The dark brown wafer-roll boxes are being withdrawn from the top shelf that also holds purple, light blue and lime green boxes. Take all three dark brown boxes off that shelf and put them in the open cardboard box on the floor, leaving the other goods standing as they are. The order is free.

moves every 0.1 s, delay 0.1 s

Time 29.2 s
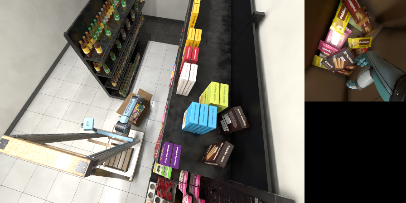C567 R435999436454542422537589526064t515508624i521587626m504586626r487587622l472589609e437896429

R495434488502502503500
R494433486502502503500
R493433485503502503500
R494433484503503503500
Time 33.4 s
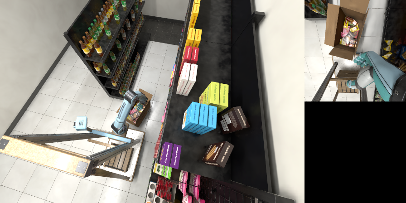C567 R443894397428549451536587534064t515508624i521587626m504586626r487587622l472589609e450760375

R500475500e499477498
R500475499e499477498
R499475499e499477498
R499475499e499477498
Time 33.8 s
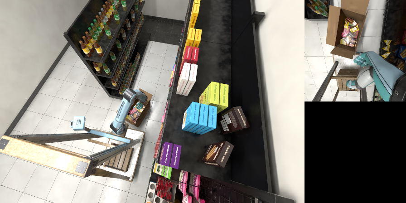C567 R443885397428549451536587534064t515508624i521587626m504586626r487587622l472589609e449752374

R499475499e499477498
R499475499e499477498
R499475499e499477498
R499474500e499477498
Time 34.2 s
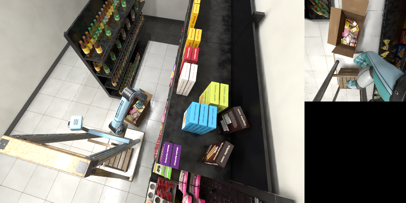C567 R443877397428549451536587534064t515508624i521587626m504586626r487587622l472589609e449743374

R500474500e499476498
R499473499e498475498
R499473499e498475498
R499474499e499476498
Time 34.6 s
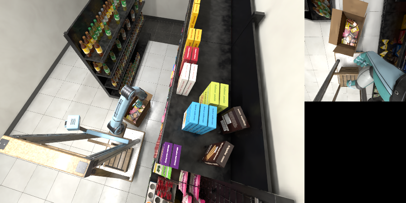C567 R443868397428549451536587534064t515508624i521587626m504586626r487587622l472589609e448735373

R500473499e499476498
R500474499e499476498
R500473500e498476498
R499475500e499477498
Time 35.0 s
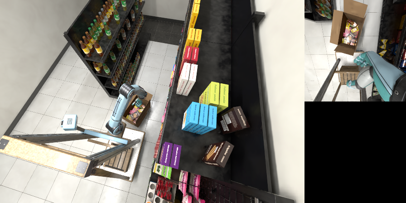C567 R443859397428549451536587534064t515508624i521587626m504586626r487587622l472589609e448726372

R499474499e499476498
R499474499e499476498
R499473499e499476498
R499474500e499476498
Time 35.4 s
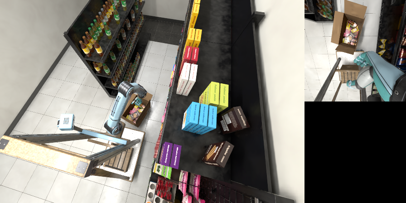C567 R443850397428549451536587534064t515508624i521587626m504586626r487587622l472589609e447718371

R499473500e499476498
R500473500e499476498
R500472499e498475498
R499473499e498475498
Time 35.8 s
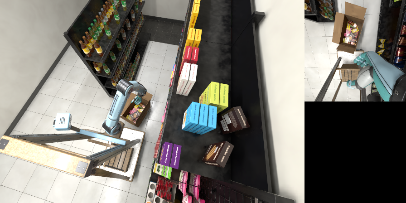C567 R443841397428549451536587534064t515508624i521587626m504586626r487587622l472589609e447710371

R499473499e498475498
R499473500e499476498
R500475500e499477499
R499477500e500479500
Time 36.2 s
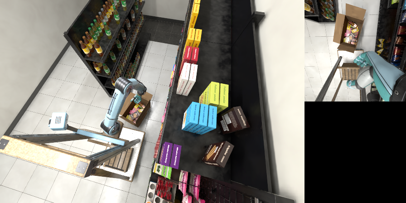C567 R443832397428549451536587534064t515508624i521587626m504586626r487587622l472589609e446701370

R499481500e501481501
R499485500e501485501
R499489500e500490501
hold
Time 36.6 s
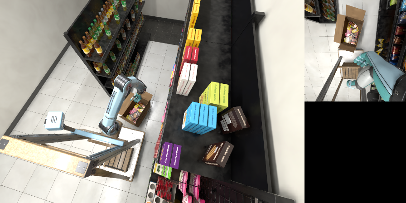C567 R443826397428549451536587534064t515508624i521587626m504586626r487587622l472589609e446694370

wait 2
R500498499
R500496499e499497500
R499490498e499491499
R499481498e497483498
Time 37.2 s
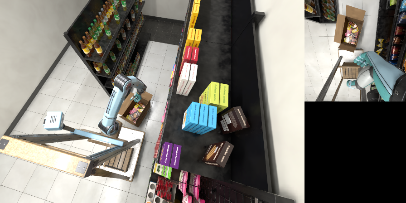C567 R443825397428549451536587534064t515508624i521587626m504586626r487587622l472589609e446693370

R499472498e495476496
R499469499e495473496
R499470499e496474497
R499473499e498475498
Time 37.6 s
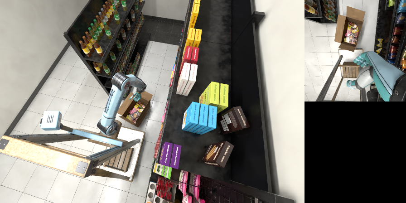C567 R443817397428549451536587534064t515508624i521587626m504586626r487587622l472589609e445685369

R500474499e499476498
R499473500e499476498
R499476500e499478500
R499483501e501484502
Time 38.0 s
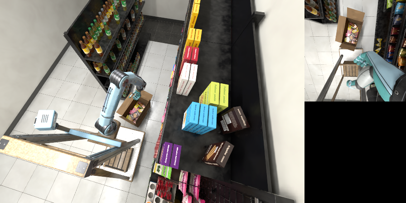C567 R443807397428549451536587534064t515508624i521587626m504586626r487587622l472589609e444677368

Re501492503
hold
hold
R499499499
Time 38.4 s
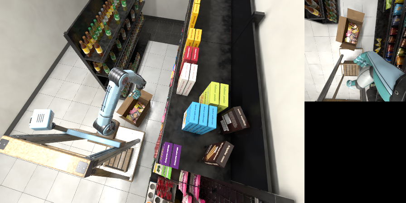C567 R443803397428549451536587534064t515508624i521587626m504586626r487587622l472589609e444673369

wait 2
R502490495500501500500t500497500i500502500m500503500r500503500l500502499
R505481491500502500500
R511469485501504500500
R514461481501505500500
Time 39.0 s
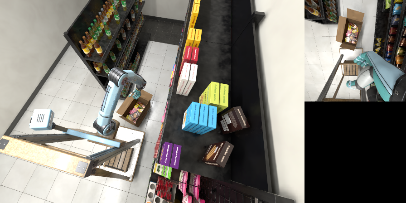C567 R444801396427549452536587534068t515506624i521588626m504588626r487589622l473588609e444671367

R519452477500506499500
R521446474500507499500l499504499
R522442472500507499500
R523440470500508499500
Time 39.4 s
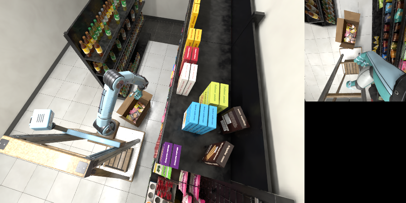C567 R450786389425550458539586532069t515505624i521588626m504589626r487590622l473588610e440662355

R522440470500508498500
R522439470500508497500
R522439470500508497500
R522439470500508496500
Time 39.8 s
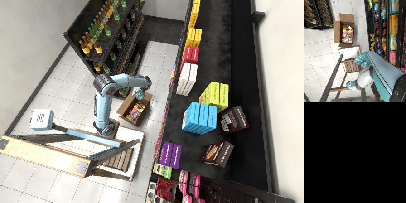C567 R458765379422552466545585528069t515505624i521588626m504589626r487590622l472591609e432652340

R521440470499508495500
R520439470499508495500
R520439469499508494500
R520439469499509494500
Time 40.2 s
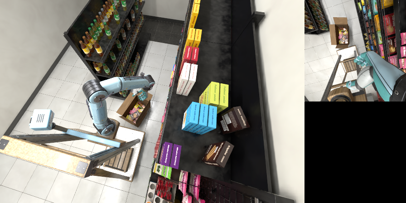C567 R466744369422557473552582523069t515505624i521588626m504589626r487590622l472591609e423646327

R519439468499509493500
R518440468499509492500
R518440467499509491500
R517440467499510491500
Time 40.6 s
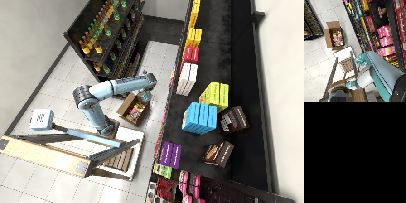C567 R473723359425563482561577516069t515505624i521588626m504589626r487590622l472591609e415644317

R517439467499510490500
R517439466499510489500
R517440466498510488500
R518441466498511488500
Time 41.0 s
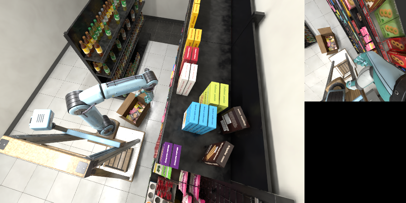C567 R480703348432572490572569507069t515505624i521588626m504589626r487590622l472591609e408643311

R519442465498511487500
R520443464499511487500
R521444462499511486500
R522446461499511485500
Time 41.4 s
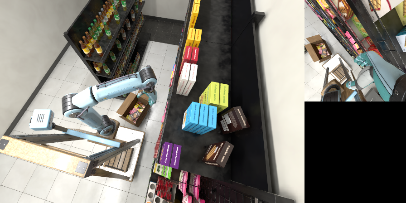C567 R487683336443582497582557496069t515505624i521588626m504589626r487590622l472591609e405642307

R524448461499511485500
R526450460499511485500
R528452459499511484500
R529454458499511484500
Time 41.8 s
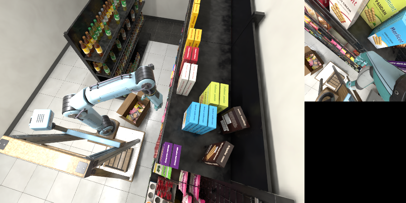C567 R497664322458591503589541483069t515505624i521588626m504589626r487590622l472591609e406643307

R530456457499511483500
R531457457499512483500
R533459456498512482500
R534462456498512481500
